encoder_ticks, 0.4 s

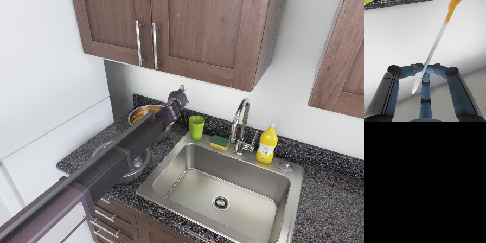R joints 0 152 191 64 -18 -112, 1066 77 1186, 95 29 -14, -12 72 68, 2, tips 0 -12 143, 5 5 141, -6 6 142. Torso joints 740. Camera 92 -447 1759, 73 39 -56, 48 -88 1
2044,152,191,2781,1839,774,2,0,-12,143,5,5,141,-6,6,142,740

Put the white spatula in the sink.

2043,152,191,2780,1839,775,1,0,3,134,-9,-5,130,9,-8,130,788
